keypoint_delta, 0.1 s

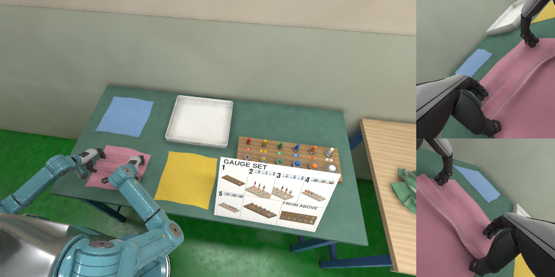R -349 979 416, 0 100 1, 7 -1 100, 61, tips 15 8 124, 21 84 125, 4 85 126. L -551 979 455, 1 100 1, -27 1 -96, 59, tips 15 -10 124, 21 -84 125, 4 -84 125. Base. Camera 1834, -2 86 52, 100 2 0

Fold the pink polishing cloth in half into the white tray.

R500504500502500513500501485t501513499i500492500m500495499 L499505500502499504499499496t501500500i500502500m500501500 B500500500
